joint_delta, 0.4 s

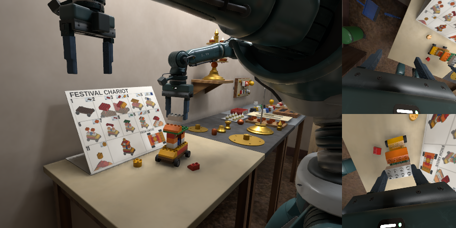R joints 96 18 -105 92 -84 77 -28, 453 -29 176, 0 0 -100, 98 19 0, 62. L joints 106 65 -86 104 -79 106 51, 423 332 344, 1 0 -100, 19 -98 0, 88. Torso joints 424. Base. Camera -24 586 346, 62 -76 -21, -77 -64 3

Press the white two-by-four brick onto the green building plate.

R497500498500496497500490 B500500500
